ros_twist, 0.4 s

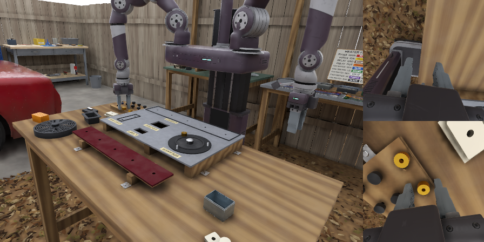R 237 -389 35, 0 0 -100, 93 -38 0, 38. L 103 431 134, 0 0 -100, 100 -6 0, 38. Base. Camera 913 643 413, -69 -63 -35, -68 73 5

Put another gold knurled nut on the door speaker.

right_twist: {linear: {x: -0.002, y: 0.001, z: 0.001}, angular: {x: 0.00, y: 0.00, z: 0.00}}
right_gripper: {position: 0.000}
left_twist: {linear: {x: 0.000, y: 0.000, z: 0.000}, angular: {x: 0.00, y: 0.00, z: 0.00}}
left_gripper: {position: 0.038}
cmd_vel: {linear: {x: 0.000, y: 0.000}, angular: {z: 0.000}}
